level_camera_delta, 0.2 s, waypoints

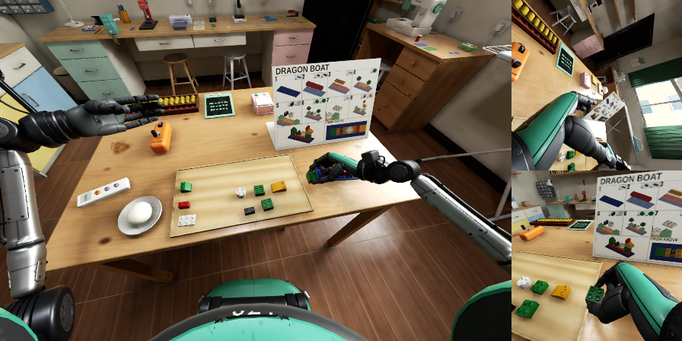R 189 449 321, -63 77 -9, -14 0 99, 12, tips 15 28 124, 15 68 125, 6 44 64, -10 40 58, -21 40 53. L -254 213 348, 99 -13 3, -2 -37 -93, 96, tips 15 12 123, 21 -106 124, 4 -106 125, -13 -107 122, -28 -104 102. Base. Head -2 44. Camera 512, 0 79 61, 100 0 0

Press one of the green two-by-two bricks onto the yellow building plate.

R540496531500505500488t504535484i507464484m500501498r500501500l500501499 L500500500
